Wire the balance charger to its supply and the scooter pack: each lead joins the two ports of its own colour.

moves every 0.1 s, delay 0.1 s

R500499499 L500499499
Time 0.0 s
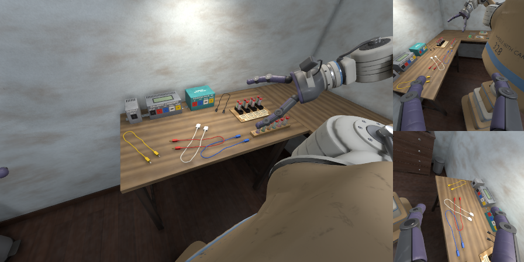C543 R542558342418553521498460592126t500426646i500574647e621546281 L433551265575543551556501417126t500575646i500426647e375552184 E456543

R500497499 L500497498
R501492498e501488496 L501492498e501495502
R501485498e501477493 L501485498e501489503
R500479498e501471494 L500480498e501484503
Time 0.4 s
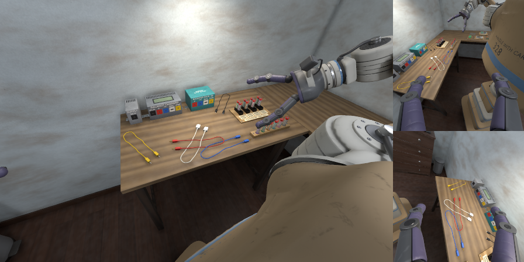C543 R542558342418553521498460592126t500426646i500574647e621546280 L433551265575543551556501417126t500575646i500426647e375553184 E456543

R500474499e501471497 L500474499e501480505
R500473499e501472497 L500473499e501478504
R500478499e500476497 L500478499e501481502
R500481498e500480498 L501482498e501485502
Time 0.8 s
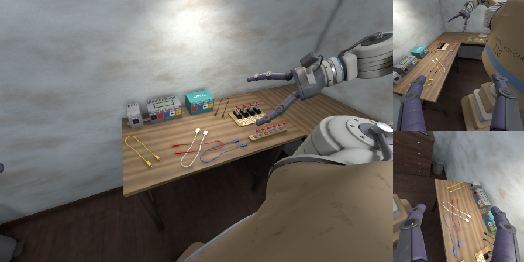C543 R542556343418553521498460592126t500426646i500574647e621542279 L433549266575543551556501417126t500575646i500426647e375553186 E456543

R500481498e500481498 L501482498e501484502
R501483498e500481498 L500483499e501484501
R501482499e500479498 L500481499e501483501
R500481499e500480499 L500482499e501484501
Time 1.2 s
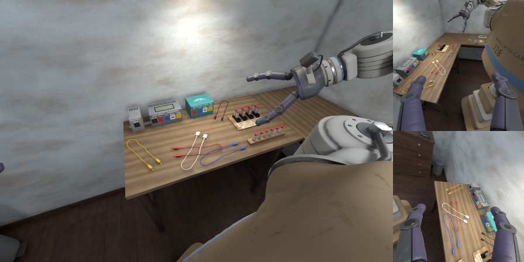C543 R542556343418553521498460592126t500426646i500574647e621540278 L433549266575543551556501417126t500575646i500426647e375553187 E456543

R500482498e500481499 L500483498e501484501
R500479498e500478499 L500480498e501482501
R500479499e500476498 L501479498e501480501
R500478499e500476498 L500478499e501480502
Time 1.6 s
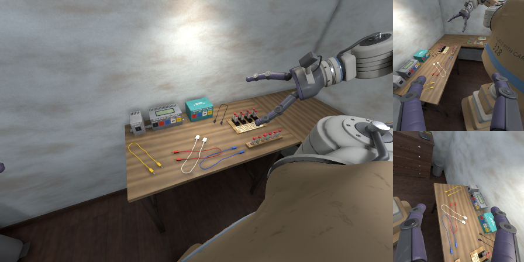C543 R541556343418553521498460592126t500426646i500574647e621540277 L433550266575543551556501417126t500575646i500426647e375554188 E456543

R500481498e500478498 L500481499e501482501
R500480498e500477498 L500480498e501482501
R500480499e500475497 L501481498e501482500
R501485499e500477497 L501485498e501485500
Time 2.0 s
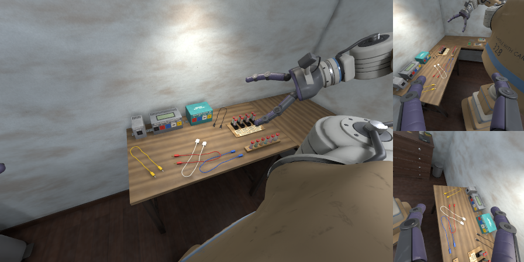C543 R541557343418553521498460592126t500426646i500574647e621537277 L433550266575543551556501417126t500575646i500426647e375553188 E456543

R501492498e500486497
L500497499
hold
R500498499
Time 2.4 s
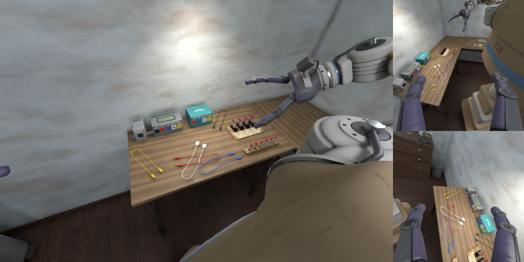C543 R541559343418553521498460592126t500426646i500574647e621536276 L433552266575543551556501417126t500575646i500426647e375555188 E456543

hold
hold
B499498502
B498494505
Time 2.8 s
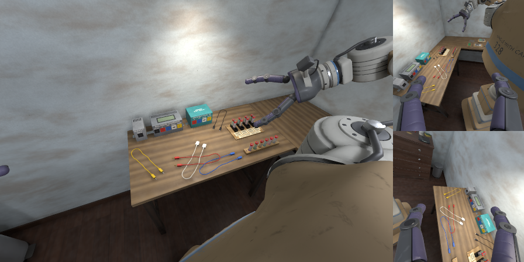C543 R541558343418553521498460592126t500426646i500574647e621536276 L433552266575543551556501417126t500575646i500426647e375555188 E456543

B497488509
B496482514
B494476519
B493472523
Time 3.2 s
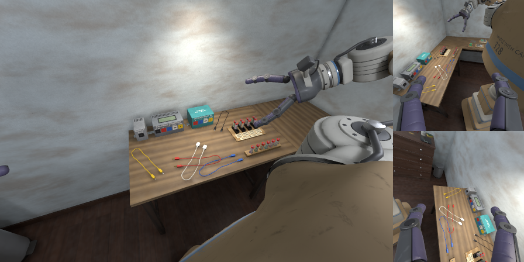C543 R541558343418553521498460592126t500426646i500574647e621536275 L433552266575543551556501417126t500575646i500426647e375555189 E456543

B492467526
B491462530
B490457534
B490454537
